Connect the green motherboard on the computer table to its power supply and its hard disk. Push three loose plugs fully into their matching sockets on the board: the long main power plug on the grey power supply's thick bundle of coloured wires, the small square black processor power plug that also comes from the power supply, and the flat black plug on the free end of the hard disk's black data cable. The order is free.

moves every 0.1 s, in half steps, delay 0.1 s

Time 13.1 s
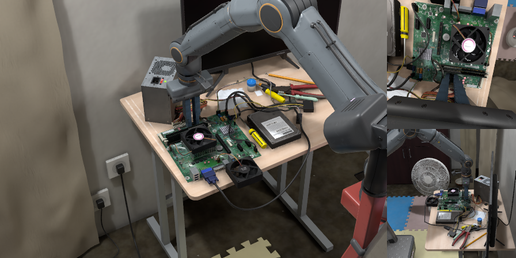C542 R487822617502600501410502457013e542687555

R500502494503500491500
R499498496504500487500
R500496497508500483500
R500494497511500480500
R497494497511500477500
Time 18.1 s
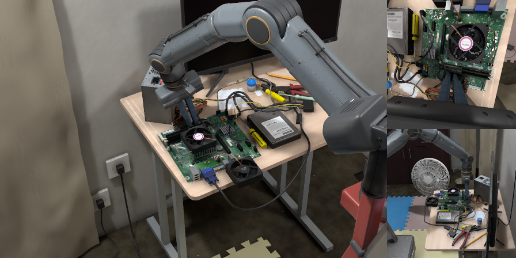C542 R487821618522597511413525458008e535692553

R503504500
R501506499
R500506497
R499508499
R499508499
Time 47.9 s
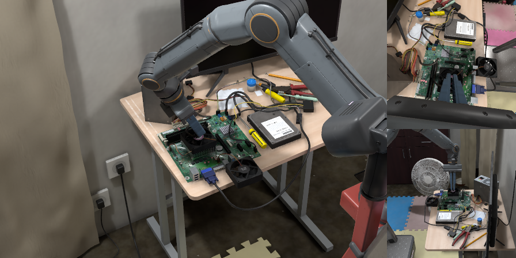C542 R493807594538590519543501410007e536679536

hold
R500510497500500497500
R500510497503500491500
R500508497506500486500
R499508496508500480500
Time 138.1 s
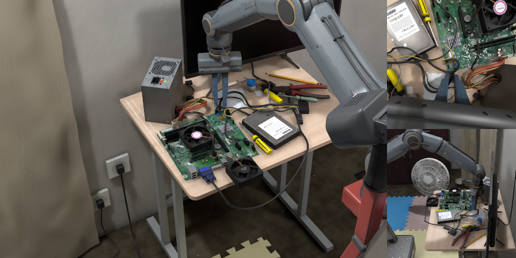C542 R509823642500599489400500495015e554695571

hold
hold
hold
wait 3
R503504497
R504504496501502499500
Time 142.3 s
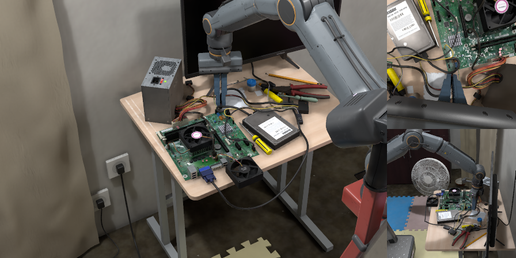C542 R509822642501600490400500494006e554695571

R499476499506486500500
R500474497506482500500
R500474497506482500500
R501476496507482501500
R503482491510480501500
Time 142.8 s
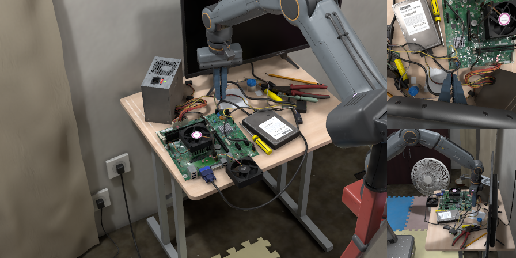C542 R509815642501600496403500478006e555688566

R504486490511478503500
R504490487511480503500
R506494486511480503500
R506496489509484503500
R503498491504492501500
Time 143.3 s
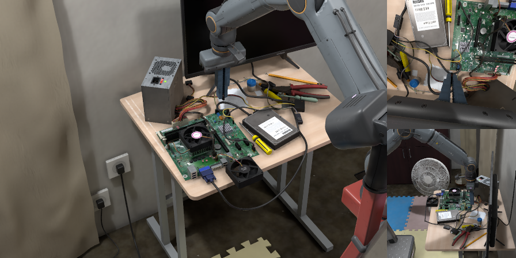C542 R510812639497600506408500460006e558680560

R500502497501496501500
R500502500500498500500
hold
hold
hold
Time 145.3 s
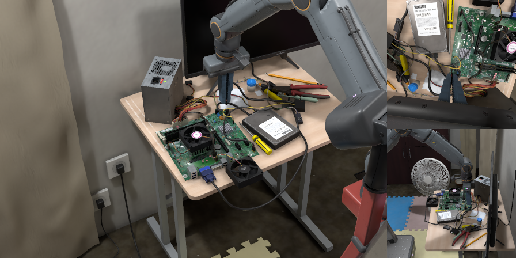C542 R512813634497600506409500458006e559677558

R500514494
R500516497
R500516500
R500516503
R499514504499500499500
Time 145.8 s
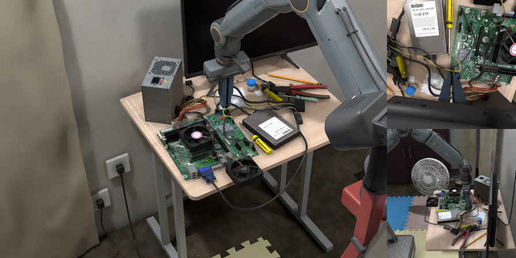C542 R512817634497600506409500458006e558679560

R499512504
R499512504499500499500
R499514504
R499516504499500499500
R499520501
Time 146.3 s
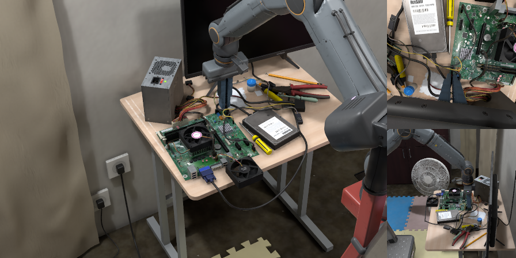C542 R512818635498600504409500458006e557682561

R499522501
R500524500
R500526500
R501526499
hold
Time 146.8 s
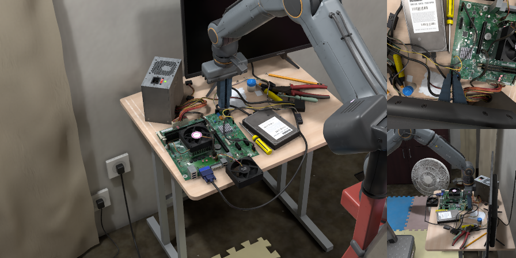C542 R511820636498600504409500458006e556684563

hold
hold
hold
hold
hold
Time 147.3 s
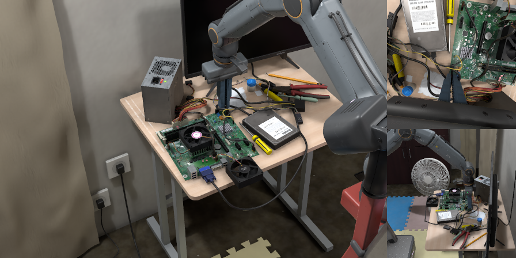C542 R511820636498600504409500458006e557684564

hold
hold
hold
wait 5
R501520496
R501518496
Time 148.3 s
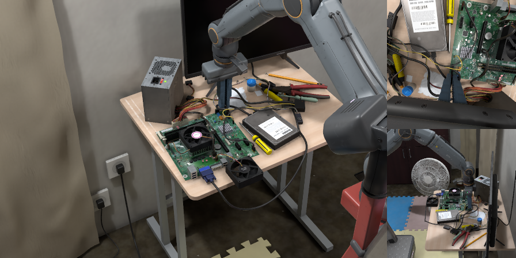C542 R511820636498600504409500458006e557684563

R501514496
R501510496
R501506496
R500498497
R497492497
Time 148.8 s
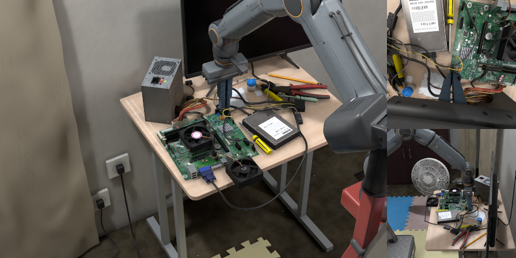C542 R512820636498600504409500458006e557683563

R497490497
R496490501
R494490503
hold
R496494501
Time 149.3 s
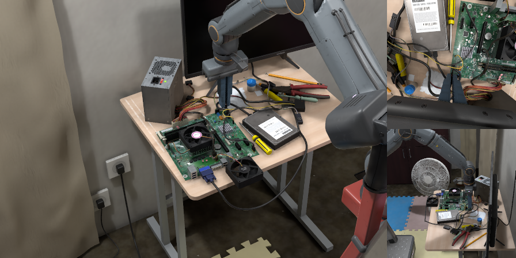C542 R512818637499600503409500458006e557682562

R496496501
hold
hold
hold
R497500500501500501500
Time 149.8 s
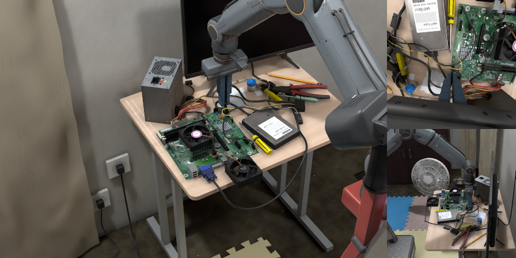C542 R511818637499600504409501458006e557682562

R497502500503500503500
R497504500507500504500
R497504497511498506500
R497506497516498507500
R496508499516498507500
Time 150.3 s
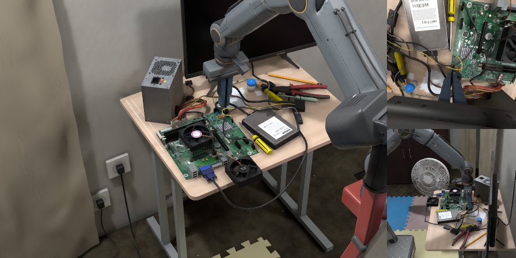C542 R511819637495599511410500457006e558679560

R496508499514498506500
R496510499510500504500
R497512500506500503500
R497514500
R499514501
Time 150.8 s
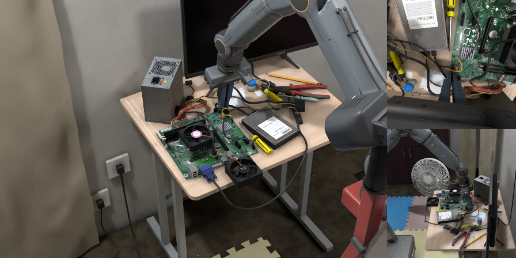C542 R510821637491598519410500457006e558678559

R499514501500500500500
hold
hold
hold
R500510500499500499500
R501510499497500497500
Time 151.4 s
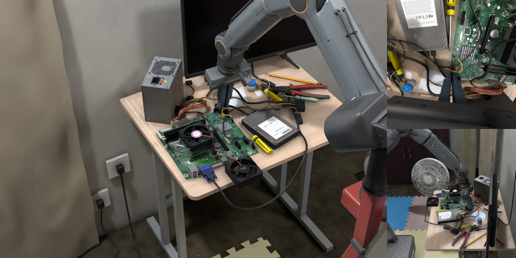C542 R510821638490598519410500457006e558679559

R500512497493500496500
R500512497491500494500
R500510497493500496500
R500512497493500496500
R500514497493500496500
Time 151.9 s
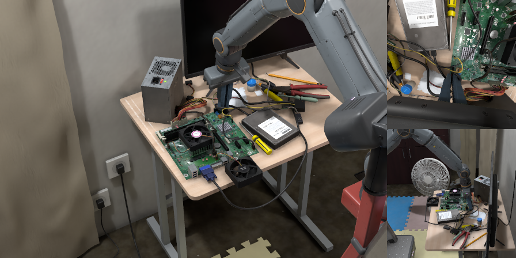C542 R510822638493599513410500456006e557682561

R500516497
R500516497497500497500
hold
hold
hold
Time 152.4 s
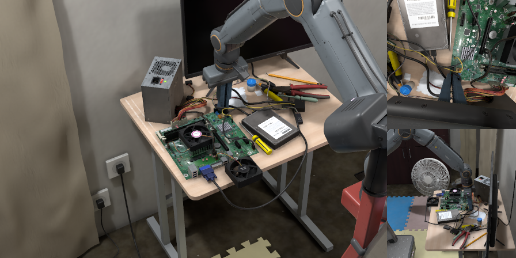C542 R510823638495599511410500456006e557683562

hold
hold
R500518497
R500520497497500497500
R500522497
R500522497496502499500
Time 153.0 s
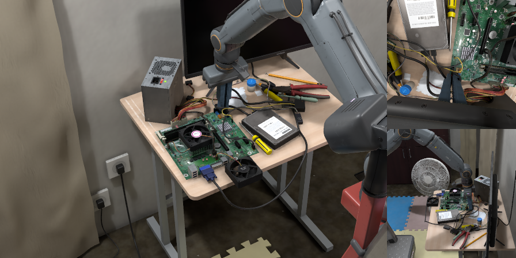C542 R510823638495599510410500456006e556684563

R500524497496502499500
R500524497497500497500
R500524497
hold
hold
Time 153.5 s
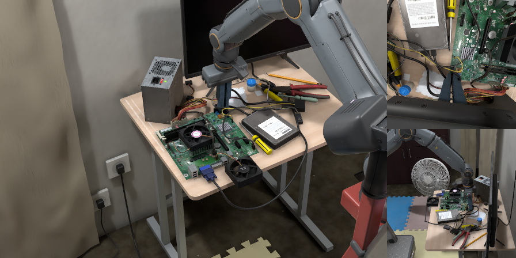C542 R510823638496600508410500456006e556685564

hold
hold
R500524497499500499500
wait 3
R500526497
R500528497
R500530497
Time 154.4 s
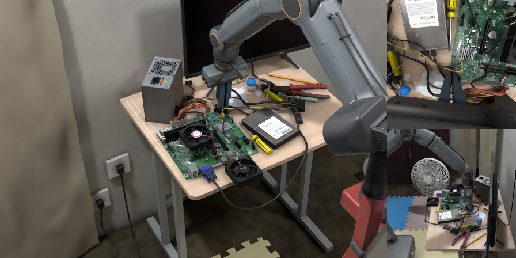C542 R510823638496600508410499456006e556685564

R501532496
R501534496
hold
R501536496
hold
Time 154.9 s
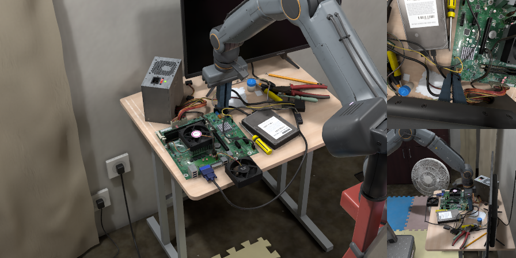C542 R510823638495600508410499456006e556685565

hold
hold
hold
hold
hold
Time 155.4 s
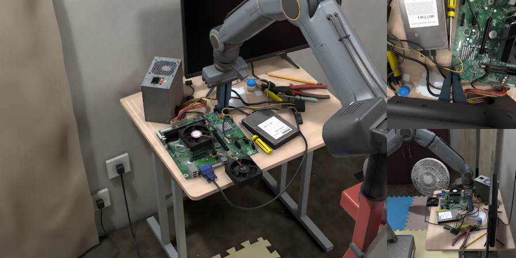C542 R510824638496600508410500456006e556686565

hold
R501534493
hold
R501536493
R501538493
R501540493
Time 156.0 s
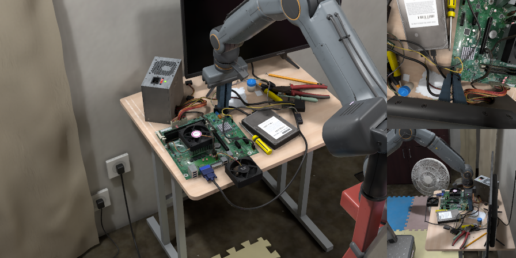C542 R510824638495600508410500456006e556686565

R503542491
hold
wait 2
R503542491
hold
R501544490
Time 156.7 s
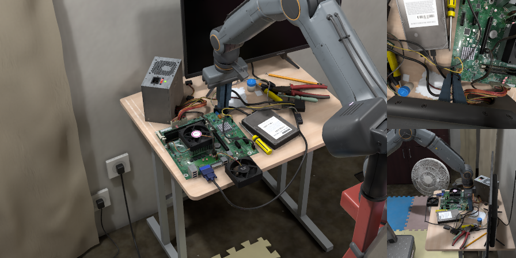C542 R510824638495600509410499457006e556686565

R501546490
R501548490
R501550490
R500550489
hold
R500552489
hold
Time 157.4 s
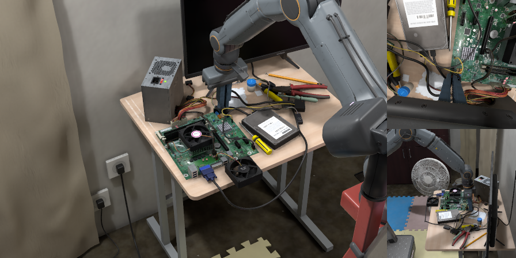C542 R510825638495599509410500457006e556686565

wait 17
R500548489
R501544490
R501540490
R501534490
R500530492
R500526492
R499522493
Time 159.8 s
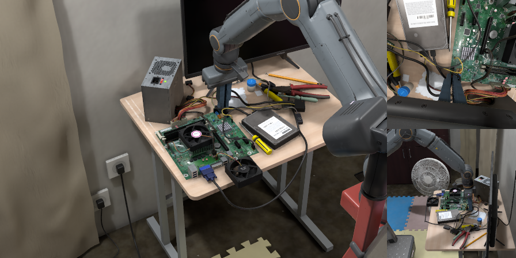C542 R510824638496600508410500457006e556686565

R500518494
R500514494
R499510496
R499508496
R499506496
